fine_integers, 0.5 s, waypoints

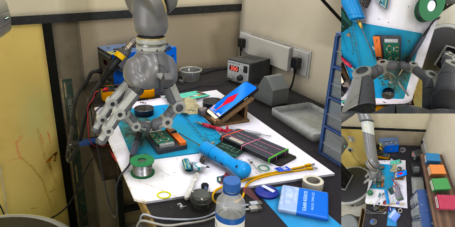R 469 -62 34, -4 -1 -100, -98 -20 4, 0, tips 0 -12 157, 30 114 166, 0 10 160, -30 113 165. Base. Camera 402 -833 381, 13 92 -37, 99 -15 -1
46917,-6206,3421,24065,-19731,-366,0,0,-1202,15748,3034,11402,16563,0,1012,16010,-3034,11303,16542,0,0,0

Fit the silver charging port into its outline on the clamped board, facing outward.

46889,-6209,2591,24265,-19470,-366,0,0,-1159,15709,3034,11393,16572,0,715,15847,-3034,11310,16534,-13,0,2
